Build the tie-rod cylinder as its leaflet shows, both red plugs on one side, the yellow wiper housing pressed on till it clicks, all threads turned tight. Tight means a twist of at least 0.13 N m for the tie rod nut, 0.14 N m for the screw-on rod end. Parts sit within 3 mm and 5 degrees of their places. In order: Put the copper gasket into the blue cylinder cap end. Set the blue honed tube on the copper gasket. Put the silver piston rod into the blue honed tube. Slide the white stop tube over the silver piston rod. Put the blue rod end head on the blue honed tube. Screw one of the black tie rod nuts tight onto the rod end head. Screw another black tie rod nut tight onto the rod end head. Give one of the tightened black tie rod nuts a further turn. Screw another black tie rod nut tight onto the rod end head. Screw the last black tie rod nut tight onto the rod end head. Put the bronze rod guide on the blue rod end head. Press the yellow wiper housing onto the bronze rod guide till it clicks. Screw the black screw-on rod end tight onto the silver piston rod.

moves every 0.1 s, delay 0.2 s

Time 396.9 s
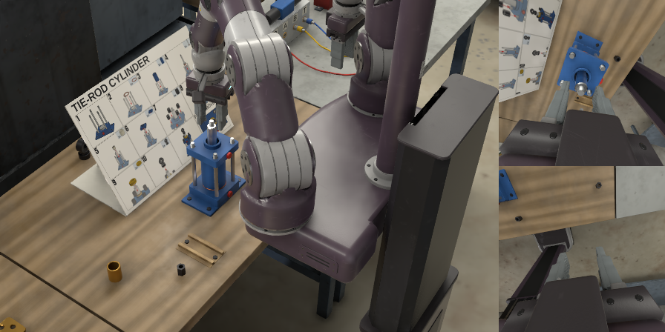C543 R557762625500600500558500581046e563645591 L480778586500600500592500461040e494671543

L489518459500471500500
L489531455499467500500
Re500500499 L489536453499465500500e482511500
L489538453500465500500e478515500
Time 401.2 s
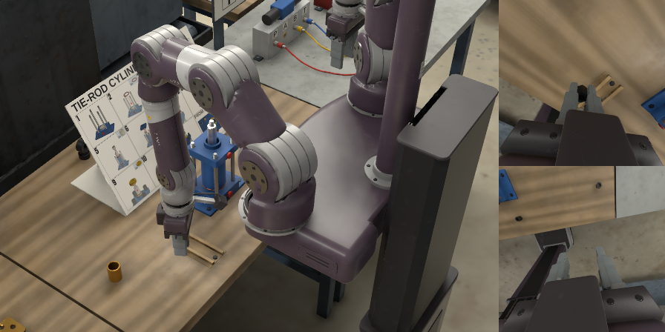C543 R557762625500600500558500581046e563645591 L465821531499600499505501600016e465694533

L503457546501464499500e528468502
L502456546500464500500
L504457544500464499500
L504458545500464499500
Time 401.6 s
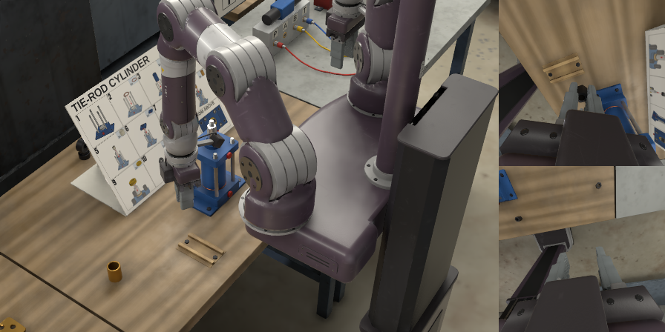C543 R557762625500600500558500581046e563645591 L466803551499600500454500589016e477678536

L504458544500465499500
L504460542501467500500
L504464538501469500500
L503476530500475499500
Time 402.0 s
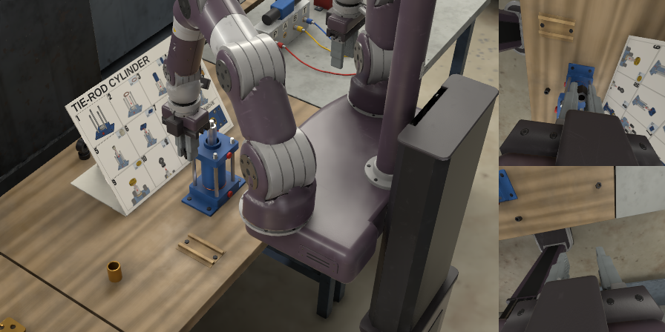C543 R557762625500600500558500581046e563645590 L468788568500600499419500559016e485669537

L502489521500482499500
L501509510501490500500
L500524503
L500528499
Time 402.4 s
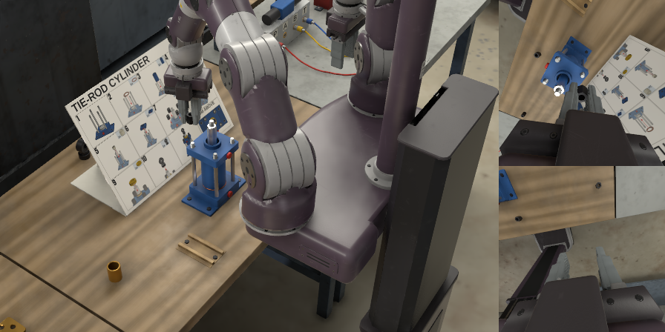C543 R557762625500600500558500581046e563645590 L469775584500600499402501518016e488668540

L500523499
L500514498
hold
hold
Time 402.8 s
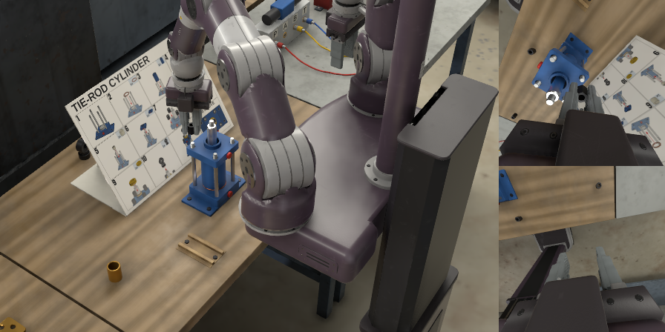C543 R557762625500600500558500581046e563645590 L469786585500600500401500515016e487675544

hold
hold
L500508498
L500516497
